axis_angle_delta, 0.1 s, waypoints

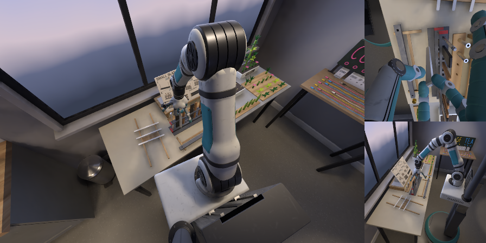R 508 -43 309, 0 0 -100, 65 -76 0, 16, tips 0 -13 142, 98 -32 140, 12 13 144, -12 12 145, -94 -31 143. Base. Camera 7 158 1015, 50 -22 -83, -41 -91 0

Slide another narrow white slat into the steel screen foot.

position: 1.1 -9.2 2.8; rotation: -0.01 -0.01 1.00 20.0; gripper: 0.1; thumb: 0.0 0.0 0.0; index: -0.5 0.2 0.3; middle: -0.4 0.0 -0.1; ring: 0.4 0.0 -0.1; little: 0.0 0.0 0.0
base: 0.1 0.0 0.0
